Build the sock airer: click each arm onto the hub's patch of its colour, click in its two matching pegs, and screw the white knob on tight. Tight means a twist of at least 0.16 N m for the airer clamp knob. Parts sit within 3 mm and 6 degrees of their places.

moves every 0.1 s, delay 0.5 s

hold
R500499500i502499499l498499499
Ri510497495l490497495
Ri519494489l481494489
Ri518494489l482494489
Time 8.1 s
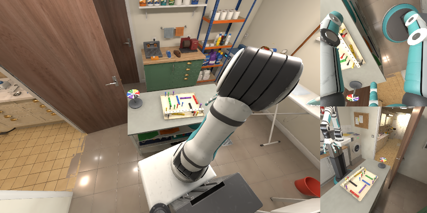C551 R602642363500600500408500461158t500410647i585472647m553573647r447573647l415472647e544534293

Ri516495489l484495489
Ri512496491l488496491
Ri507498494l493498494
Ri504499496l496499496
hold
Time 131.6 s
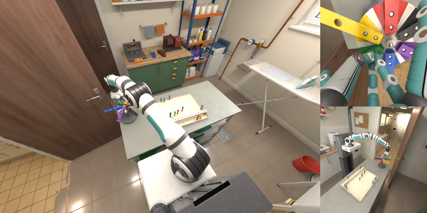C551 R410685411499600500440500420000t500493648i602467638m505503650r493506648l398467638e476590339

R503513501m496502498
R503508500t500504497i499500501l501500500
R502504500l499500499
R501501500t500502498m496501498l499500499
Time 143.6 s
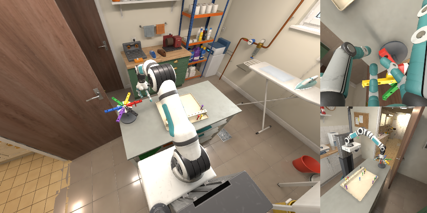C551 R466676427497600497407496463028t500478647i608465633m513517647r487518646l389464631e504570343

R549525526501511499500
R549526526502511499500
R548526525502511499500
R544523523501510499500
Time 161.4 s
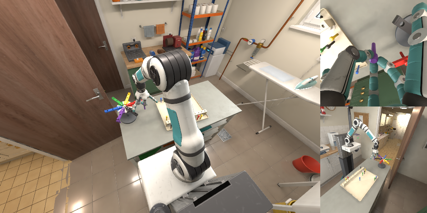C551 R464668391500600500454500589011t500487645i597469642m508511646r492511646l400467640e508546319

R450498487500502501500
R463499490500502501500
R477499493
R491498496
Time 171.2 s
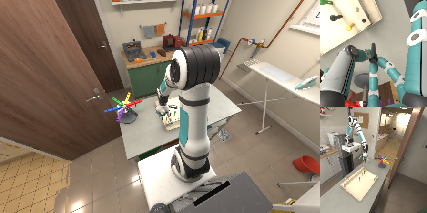C551 R503680374500600500410500457011t500487644i599468641m508511645r492511645l404469642e522540312

R442489508500496501500i498501501l502501501
R448493506500497501500i496502503r517477479
R462497505500498501500i495502503
R476498503500498501500t500527479m485478481r516478481
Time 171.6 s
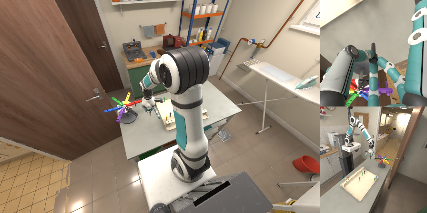C551 R477669378500600500412500452011t500487644i600467640m508511645r492511645l409470644e515540310

R489499501t500524483i499500501m486480484r514481484l501501500
Rt500520486i498500501m488483487r512484487
Ri499500500
Ri502499498
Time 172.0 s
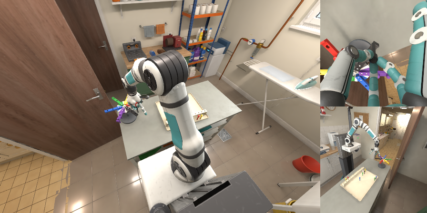C551 R452665381501600500415500447011t500487644i597469642m508511645r492511645l411471645e505544314

R502499500i501500499l499499500
Ri498501501
hold
R503499499
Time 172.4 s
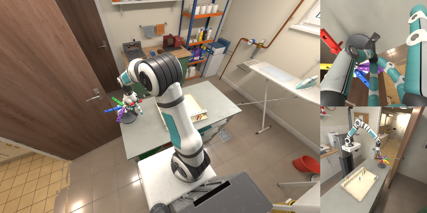C551 R448665382500600500416500446012t500486645i593469644m508511645r492511645l412472645e501547315

hold
hold
hold
R502508500500500501500
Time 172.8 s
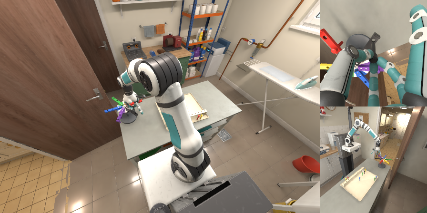C551 R448665382500600500416500446012t500486645i593470644m508511645r492511645l411471645e501547315

R502517500
R502517500500500501500
R501512500
R502506499
hold
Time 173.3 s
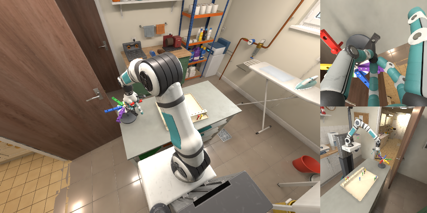C551 R448665382500600500416500446012t500486645i591470644m508511645r492511645l411471645e501546315

hold
hold
R501507499
R501516499
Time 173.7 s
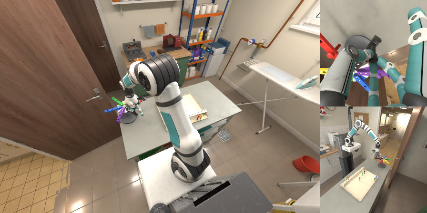C551 R448672382499600499416499446012t500486645i591470645m508511645r492511645l411471645e500549318

R502521500
R502522500
R502520499
R501517499
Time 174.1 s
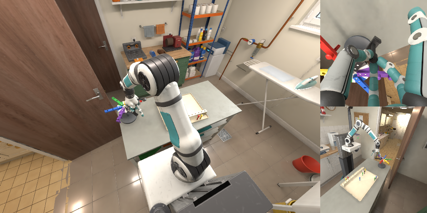C551 R448673382499600500416499446012t500486645i591470645m508511645r492511645l411471645e500549318

R501513499
R501510500t500520487i499500500r512483486
R502509500t500523484m487481484r513481484
R502509500t500527480i499500500m485479482r514480483
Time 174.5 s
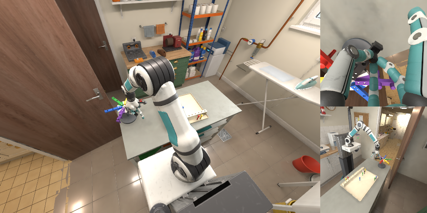C551 R448682382499600499416499446012t500486645i591470645m508511645r492511645l411471645e497552321

Rt500529476i499501500m483477479r516477480
Rt500529477r516478481
Rt500523484m487482486r512482487
R502506500t500508496i500499500m495493496r504493496
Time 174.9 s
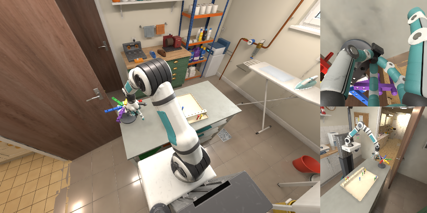C551 R447686383498600500416499446011t500486644i590471645m508511645r492511644l411471645e495554324

R502503500t500499500i501499500m500500501r500499500
R502501500m501500500r499500500
R502499500t500499500r500500499
R502498499m500500499r500501500
R502496499t500497500m501502499r499502500
R503488500t500493500i507498496m504506499r496505500l492498496
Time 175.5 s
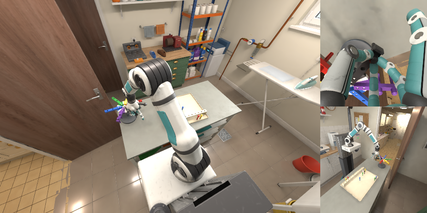C551 R448686383498600500416499446012t500486644i589471645m508512645r492512645l411471645e495554324

R507479501500501500500t500491501i513496492m506508500r494507501l487496492
R522474506500504500500t500494501i516495490m504506501r495505501l484495489
R538475512500507500500t500499502i517495487m501501502r499501502l482494487
R551484518500509500500t500502500i511496491m499499500r501498500l488496491
